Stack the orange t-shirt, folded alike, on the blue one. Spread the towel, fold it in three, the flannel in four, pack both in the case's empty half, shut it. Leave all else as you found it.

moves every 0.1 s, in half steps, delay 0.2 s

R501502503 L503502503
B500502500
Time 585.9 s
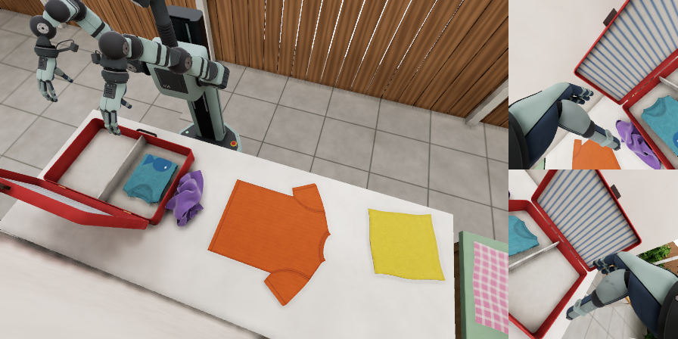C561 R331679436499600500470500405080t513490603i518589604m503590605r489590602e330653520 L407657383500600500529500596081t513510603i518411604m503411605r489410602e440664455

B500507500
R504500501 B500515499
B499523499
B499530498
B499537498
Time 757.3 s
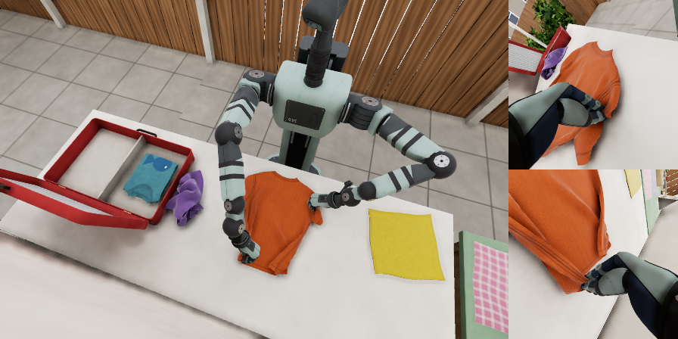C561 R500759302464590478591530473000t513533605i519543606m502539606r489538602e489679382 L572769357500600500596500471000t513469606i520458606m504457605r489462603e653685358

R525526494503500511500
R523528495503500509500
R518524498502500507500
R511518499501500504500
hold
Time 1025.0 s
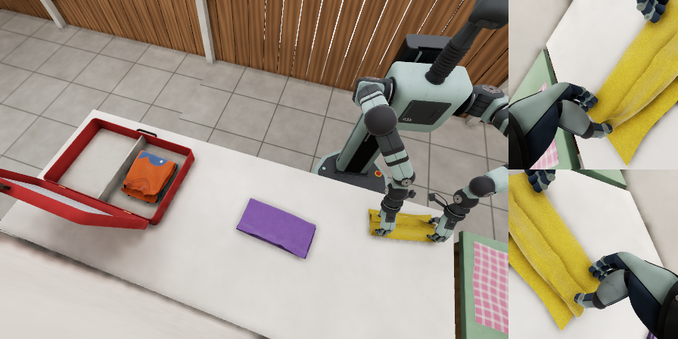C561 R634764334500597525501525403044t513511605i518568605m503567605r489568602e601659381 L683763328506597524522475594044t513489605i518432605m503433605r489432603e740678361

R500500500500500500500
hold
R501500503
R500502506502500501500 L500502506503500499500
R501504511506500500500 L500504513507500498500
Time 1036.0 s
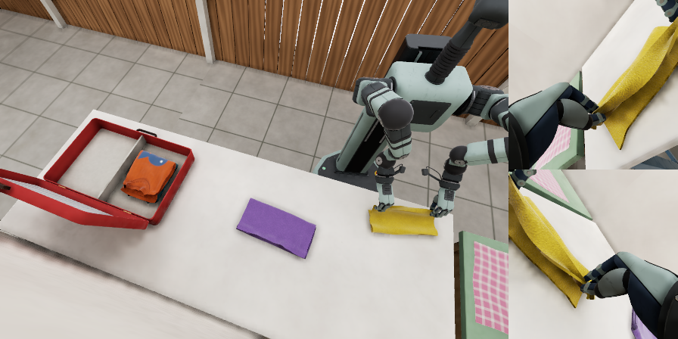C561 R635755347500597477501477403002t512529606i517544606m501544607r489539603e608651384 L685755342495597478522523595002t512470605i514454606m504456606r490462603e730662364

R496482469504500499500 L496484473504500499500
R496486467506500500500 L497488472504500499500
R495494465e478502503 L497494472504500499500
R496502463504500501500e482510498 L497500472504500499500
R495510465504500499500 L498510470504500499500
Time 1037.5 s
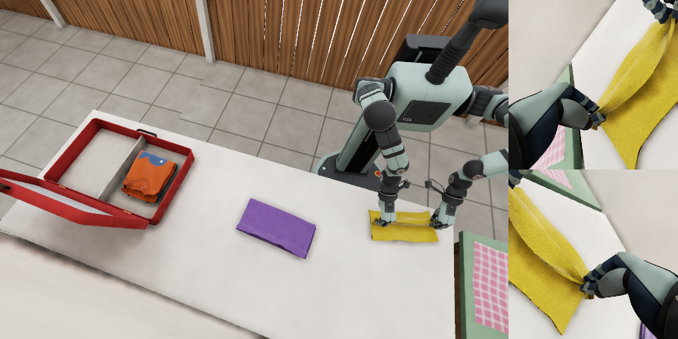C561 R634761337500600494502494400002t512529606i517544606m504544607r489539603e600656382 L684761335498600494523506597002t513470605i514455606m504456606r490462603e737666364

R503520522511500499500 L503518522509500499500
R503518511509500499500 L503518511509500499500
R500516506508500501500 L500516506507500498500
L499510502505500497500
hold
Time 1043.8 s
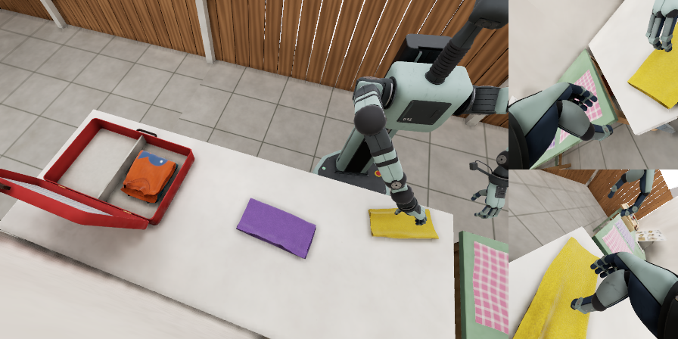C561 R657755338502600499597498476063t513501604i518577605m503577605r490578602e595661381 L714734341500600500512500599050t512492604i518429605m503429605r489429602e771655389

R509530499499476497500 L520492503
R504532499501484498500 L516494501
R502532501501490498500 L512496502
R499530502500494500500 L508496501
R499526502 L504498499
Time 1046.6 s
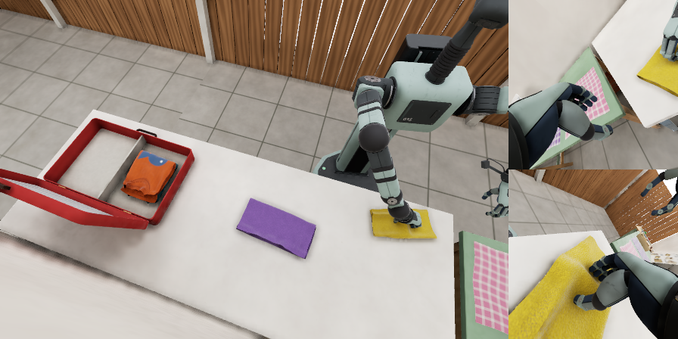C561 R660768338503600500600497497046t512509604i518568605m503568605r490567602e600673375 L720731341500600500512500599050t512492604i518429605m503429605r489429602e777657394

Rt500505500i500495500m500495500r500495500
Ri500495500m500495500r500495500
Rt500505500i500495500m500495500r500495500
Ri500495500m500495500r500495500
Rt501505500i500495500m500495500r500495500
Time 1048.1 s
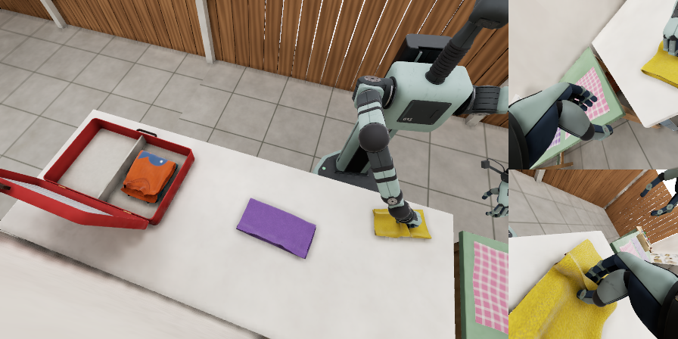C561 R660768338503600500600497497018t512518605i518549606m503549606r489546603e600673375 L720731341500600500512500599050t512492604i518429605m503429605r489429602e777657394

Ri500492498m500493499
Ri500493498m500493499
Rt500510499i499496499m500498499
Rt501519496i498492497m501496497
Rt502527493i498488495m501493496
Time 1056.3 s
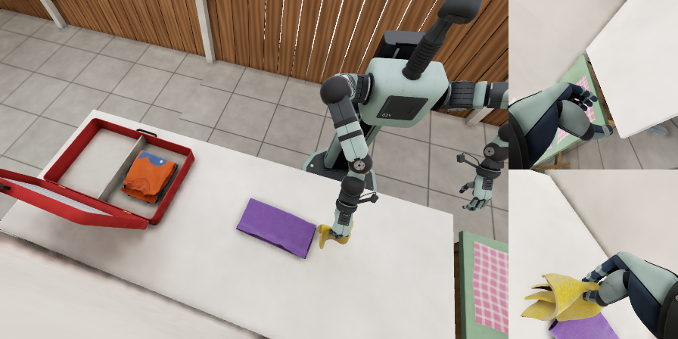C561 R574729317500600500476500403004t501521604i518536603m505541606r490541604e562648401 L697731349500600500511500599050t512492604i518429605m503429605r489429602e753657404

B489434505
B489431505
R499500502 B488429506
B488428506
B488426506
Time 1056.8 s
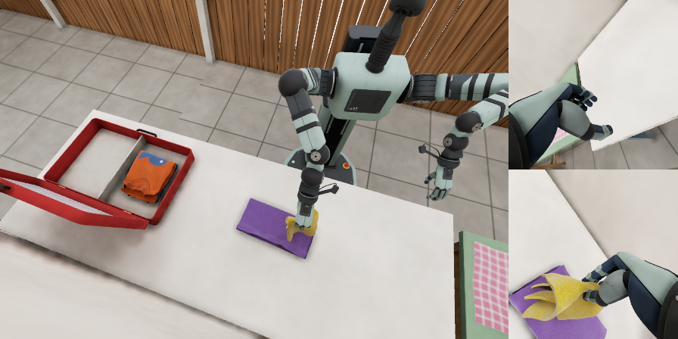C561 R542729325500600500478500403004t502521604i518536604m505541606r490541604e529648408 L664731359500600500509500600050t512492604i518429605m503429605r489429602e720657415

B488425506
B488426506
B488427506
B488428506
B488431505
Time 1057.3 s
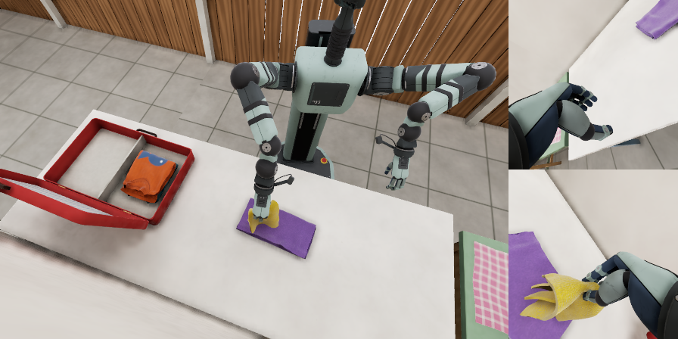C561 R507729333500600500480500402005t502521604i518537604m505541606r490541604e493648416 L629731370500600500507500600050t512492604i518429605m503429605r489429602e683657427

B489434505
B490438505
B491443505
B491447504
B492453504
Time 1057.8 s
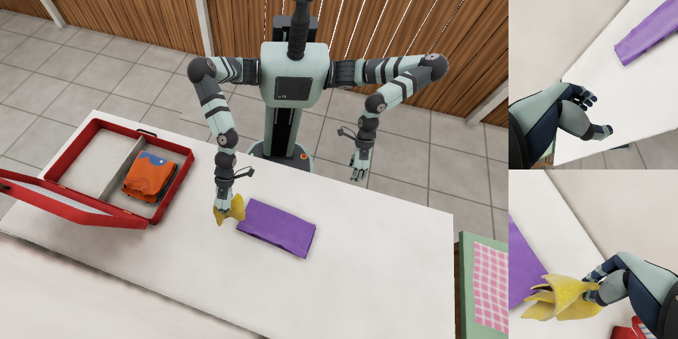C561 R477729339500600500482500402005t502521604i518537604m505541606r490541604e461648422 L598731379500600500505500600050t512492604i518429605m503429605r489429602e651657436

B493459503
B494465503
B495473502
B497479502
B498486501
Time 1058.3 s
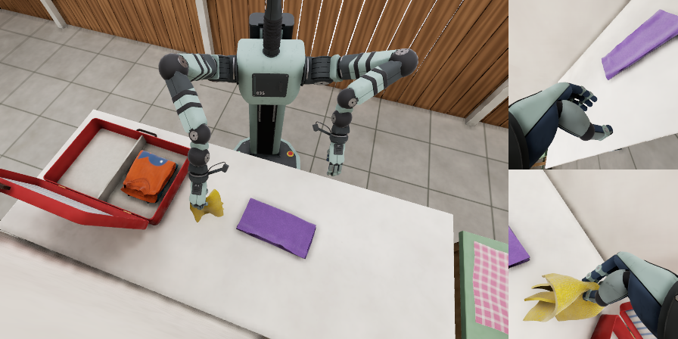C561 R458729343500600500483500402005t502521604i518537604m505541606r490541604e442648426 L579731384500600500504500600050t512492604i518429605m503429605r489429602e631657442

hold
hold
hold
hold
hold
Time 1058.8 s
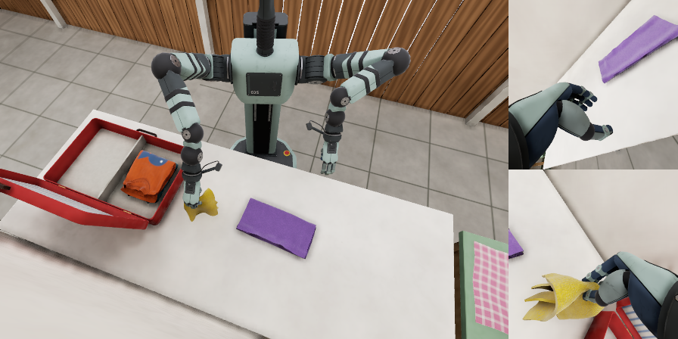C561 R456729344500600500483500401005t502521604i518537604m505541606r490541604e438648426 L576731385500600500504500600050t512492604i518429605m503429605r489429602e628657443

hold
hold
hold
hold
hold
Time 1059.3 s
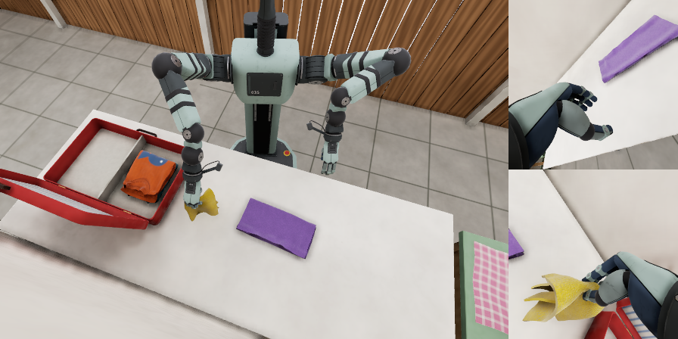C561 R456729344500600500483500401005t502521604i518537604m505541606r490541604e438648426 L576731385500600500504500600050t512492604i518429605m503429605r489429602e628657443

hold
hold
hold
hold
hold
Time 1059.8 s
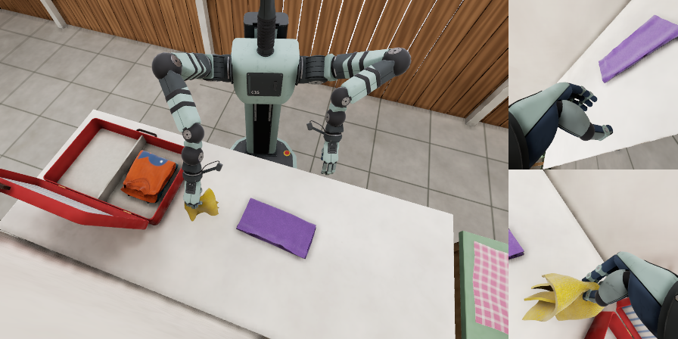C561 R455729344500600500483500401005t502521604i518537604m505541606r490541604e438648426 L576731385500600500504500600050t512492604i518429605m503429605r489429602e628657443

hold
hold
hold
hold
hold
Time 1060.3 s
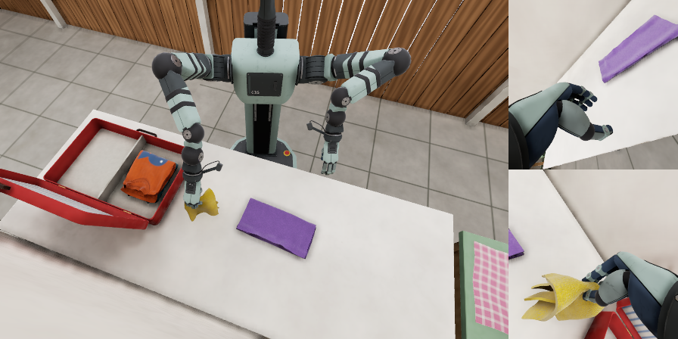C561 R455729344500600500483500401005t502521604i518537604m505541606r490541604e438648426 L576731385500600500504500600050t512492604i518429605m503429605r489429602e628657443

hold
hold
R501500504
R502500518500502500500
R508502534500504500500
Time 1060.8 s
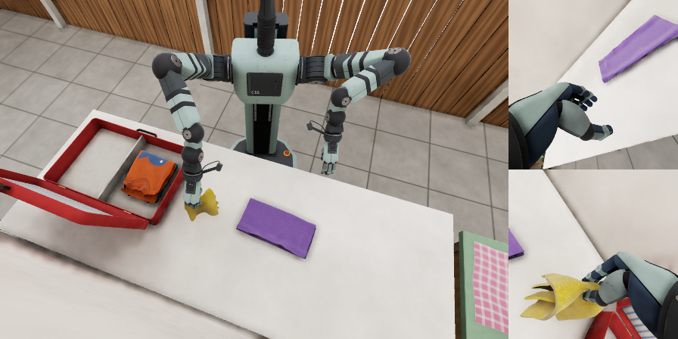C561 R456729344500600500483500401005t502521604i518537604m505541606r490541604e438647426 L576731385500600500504500600050t512492604i518429605m503429605r489429602e628657443

R510502552500508500500
R511502561500508500500
R513502563503508499500
R511506563503508499500
R508508564503508499500
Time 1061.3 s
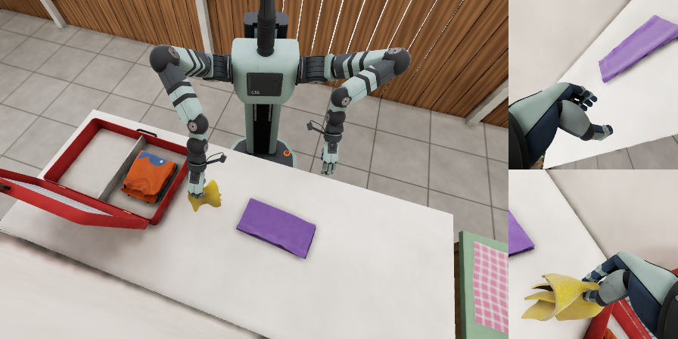C561 R458729356500600501478501403005t502521604i518537604m505541606r490541604e436643432 L576731385500600500504500600050t512492604i518429605m503429605r489429602e628657443

R509508562503508499500
R509508562504508499500
R509510562504508499500
R507510561504508499500
R506512559504506499500
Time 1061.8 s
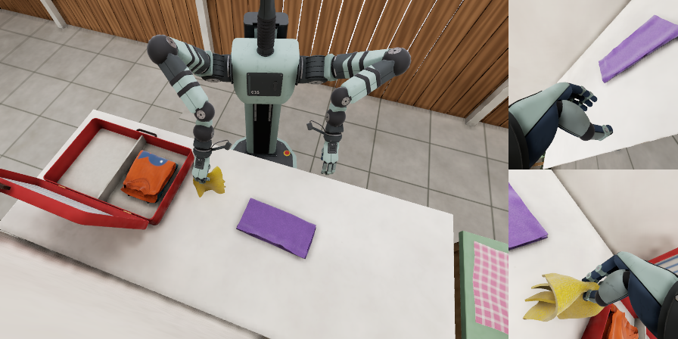C561 R461731372501600503471503404005t501521604i518536604m505541606r490541604e436639437 L576731385500600500504500600050t512492604i518429605m503429605r489429602e628657443

R504512556504506499500
R506514559507508498500e496494511
R502520562507508498500
R502528562509506497500
R499532546511504497500
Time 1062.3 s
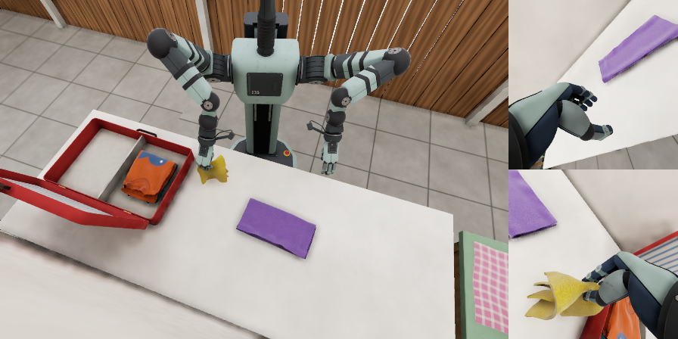C561 R462735387503600507465508407004t501521604i518536603m505540606r490541603e435637440 L576731385500600500504500600050t512492604i518429605m503429605r489429602e628657443

R500534525512504496500
R499536489510502495500
R497536459509500497500
R496532444509500497500
R498528438509500497500
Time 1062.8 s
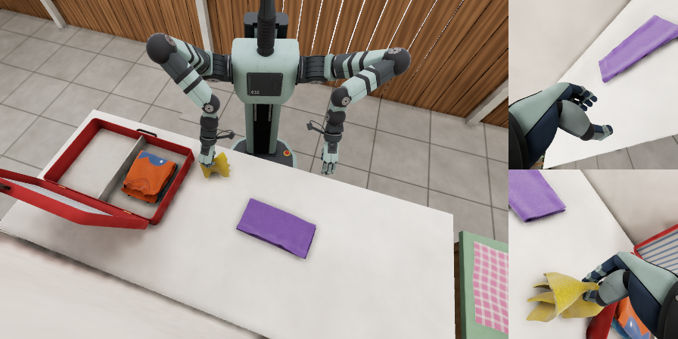C561 R462743390506598516464518409004t501521604i518536603m505540606r490540603e435641435 L576731385500600500504500600050t512492604i518429605m503429605r489429602e628657443

R500524439508500496500
R498522442508500496500
R497516446508500496500
R496512450508500496500
R498510461
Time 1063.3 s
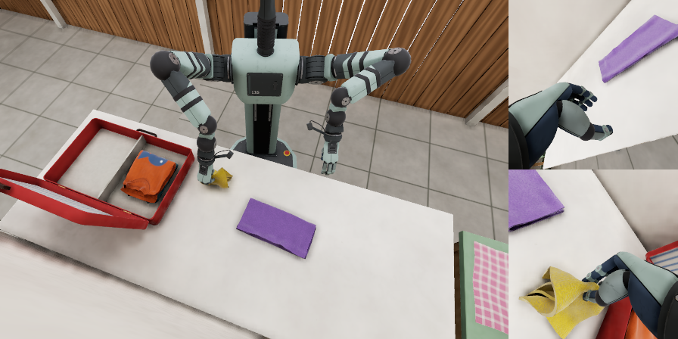C561 R462749374509597524464526410004t502521604i518536603m505540606r490540603e437648426 L576731385500600500504500600050t512492604i518429605m503429605r489429602e628657443

R498506474503502499500
R498502487
hold
hold
hold
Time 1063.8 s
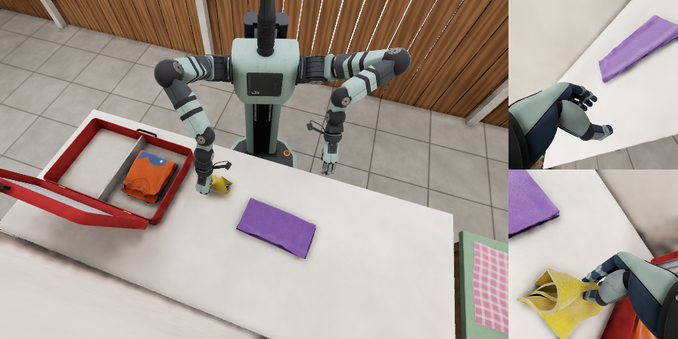C561 R461750368511596527464529411004t502522604i518536604m505541606r490540603e439651423 L576731385500600500504500600050t512492604i518429605m503429605r489429602e628657443

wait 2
R501504492501500498500
R500508481503500499500
R498512468505500497500
R498514461507500498500
R499516460507500498500
R498516461505500497500
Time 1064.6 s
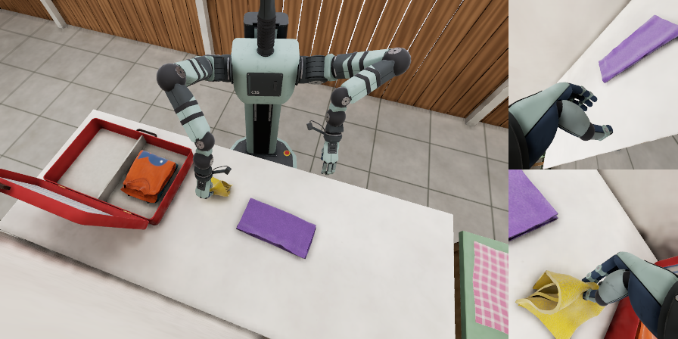C561 R461752362512595530465533412004t502522604i518536603m505541606r490540603e442655419 L576731385500600500504500600050t512492604i518429605m503429605r489429602e628657443

R498516461505500497500
R498518461508500496500
R498518461508500496500
R496520461508500496500
R496520461507500498500
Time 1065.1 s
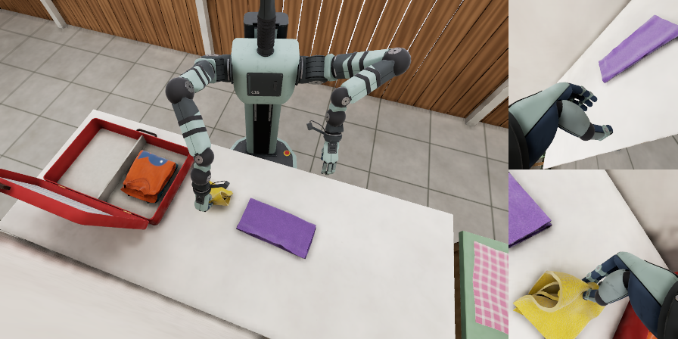C561 R461756351515592536466539415004t503522604i518536603m505541606r490540603e448663413 L576731385500600500504500600050t512492604i518429605m503429605r489429602e628657443

R496520461507500498500
R498520461507500498500
R498520461505502497500
R497518465505502497500
R496514469
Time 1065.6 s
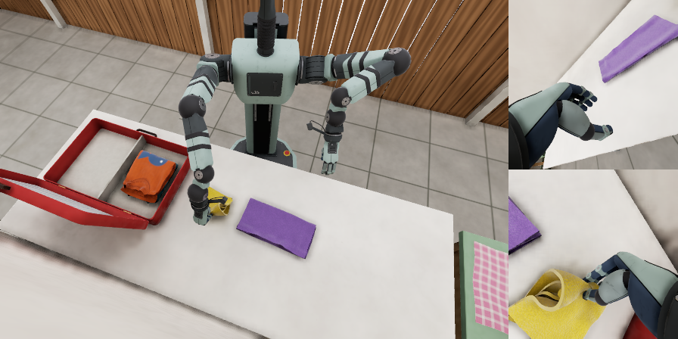C561 R461761341517589542467546417004t503522604i518536603m505541606r490540603e457677407 L576731385500600500504500600050t512492604i518429605m503429605r489429602e628657443

R496510475503500499500
R498508482
hold
R500502500500500500500
hold
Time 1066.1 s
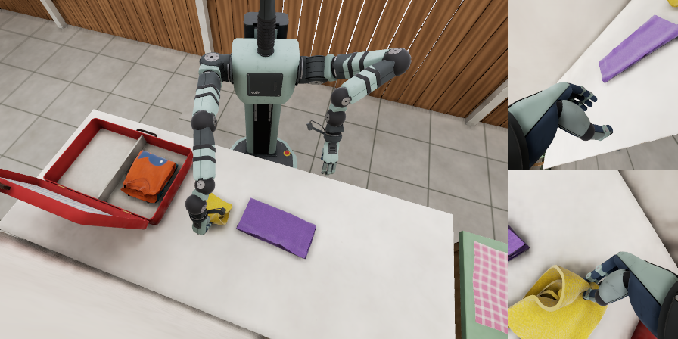C561 R460763335518588545467548419004t503522604i518536603m505541606r490540603e463691405 L576731385500600500504500600050t512492604i518429605m503429605r489429602e628657443

hold
hold
R499486504493500502500
R499468508485500506500
R501448511476500509500
R503440511471500511500e456406523
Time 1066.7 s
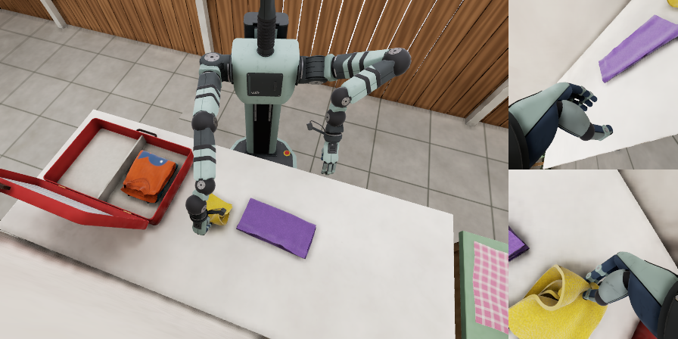C561 R460761335517589542467545417004t503522604i518536603m505541606r490540603e460683405 L576731384500600500504500600050t512492604i518429605m503429605r489429602e628657443

R504434508471500511500
R502434501473500512500
R501432490473500512500
R500434481473500510500
R500446475472500509500
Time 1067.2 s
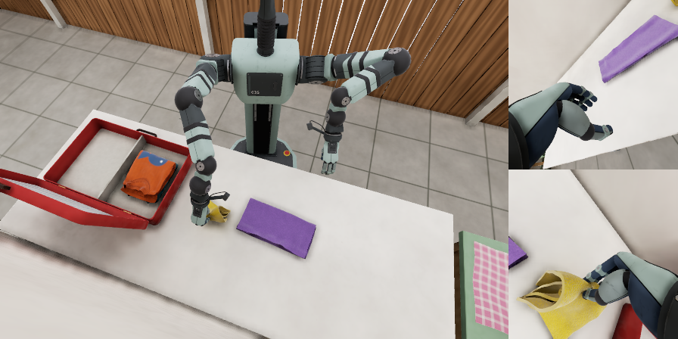C561 R460745335507598519464520409003t504523604i518537604m505541607r490540603e452663412 L576731385500600500504500600050t512492604i518429605m503429605r489429602e628657443

R499466470469500511500
R499494466468502513500
R499512464468502514500
R501524485473500510500
R502530513479500506500
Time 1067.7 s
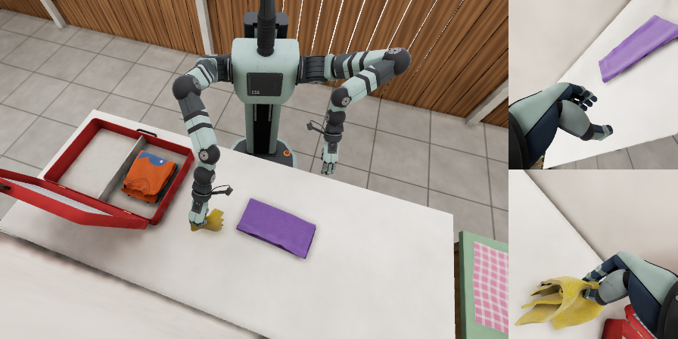C561 R460736326497600492463492408003t504524604i518537604m505542607r490540603e454660413 L576731385500600500504500600050t512492604i518429605m503429605r489429602e628657443

R500534544486500504500
R500538561490500505500
R502536564491500503500
R501530559493500502500
R501526555495500503500
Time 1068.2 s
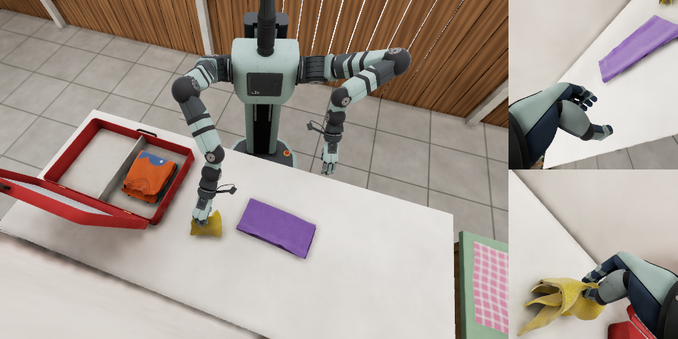C561 R460744333491597478464476410003t505524604i518538604m505542607r490540603e451659414 L576731385500600500504500600050t512492604i518429605m503429605r489429602e628657443

R501522549495500503500e491500501
R501516540
R501512530497502501500
R501506517
R502504507500500500500
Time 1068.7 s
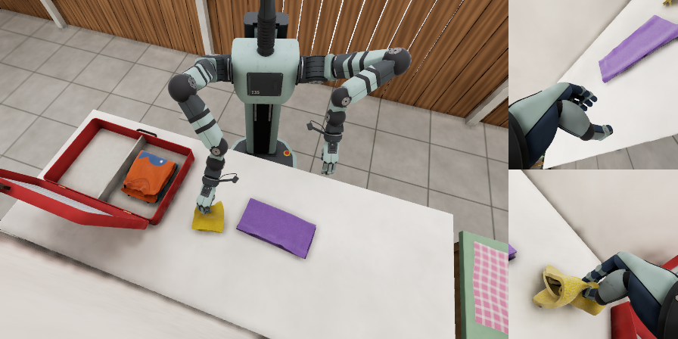C561 R461750345489596473465471411003t505524604i518538604m505542607r490540603e449658415 L576731385500600500504500600050t512492604i518429605m503429605r489429602e628657443

hold
R497500501
hold
R499500504
R500502513
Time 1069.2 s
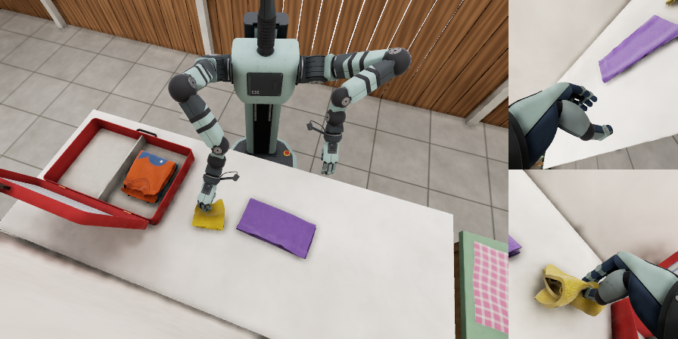C561 R461750346489596473465471411003t505524604i518538604m505542607r490540603e449658415 L576731385500600500504500600050t512492604i518429605m503429605r489429602e628657443

R501502523
R499500535501500498500
R499500542503500499500
R497500546
R499502546503500499500
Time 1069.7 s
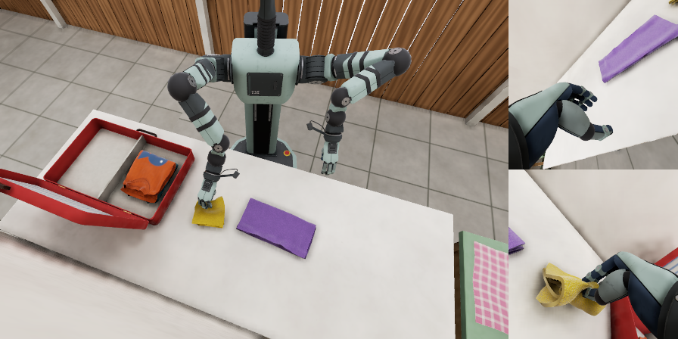C561 R461750351490596474464472411003t505524604i518538604m505542607r490540603e448656416 L576731385500600500504500600050t512492604i518429605m503429605r489429602e628657443

R500502544505500497500
R500502544
R499504546505500497500
R498504544505502497500
R499506542507502498500
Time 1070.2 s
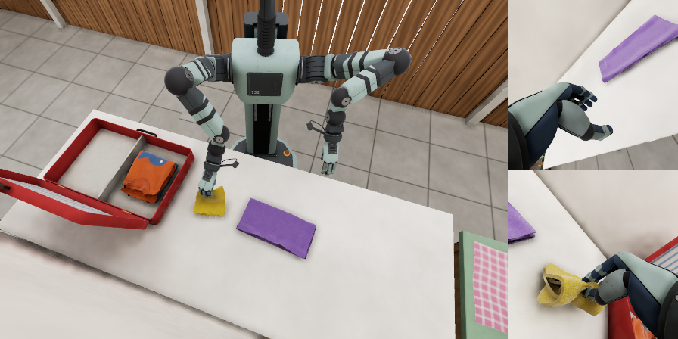C561 R461750363491597477464475410003t505524604i518538604m505542607r490540603e447653419 L576731385500600500504500600050t512492604i518429605m503429605r489429602e628657443

R498506537507500498500
R499504529
R499504521503500499500
R500502513
hold
